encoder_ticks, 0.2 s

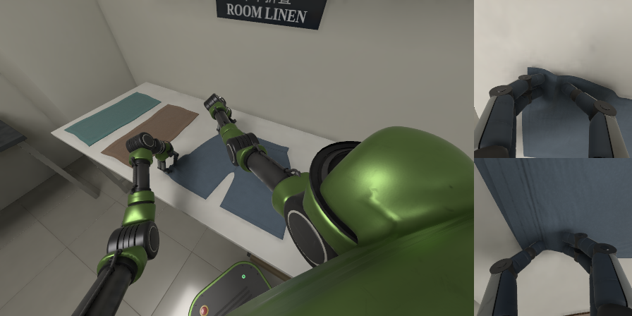R joints 12 57 36 -36 -74 -115, 768 -432 818, 1 0 -100, -29 96 0, 26, tips 0 -21 145, 12 21 146, -12 22 146. L joints -21 44 62 26 -75 138, 700 -65 817, 0 0 -100, 45 -89 0, 26, tips 0 22 145, 12 -21 146, -12 -21 146. Torso joints 488. Base. Head -35 50. Camera 96 -45 1490, 53 -37 -77, -57 -82 0
2186,2700,2457,1640,1205,741,26,0,-21,145,12,21,146,-12,22,146,1811,2546,2752,2349,1191,3615,26,0,22,145,12,-21,146,-12,-21,146,488,0,0,2048,1650,2617

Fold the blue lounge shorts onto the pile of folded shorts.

2184,2697,2456,1641,1204,743,0,0,-1,137,12,6,141,-12,7,141,1810,2548,2742,2351,1198,3613,1,0,-5,132,12,1,138,-12,0,138,488,0,0,2048,1651,2617
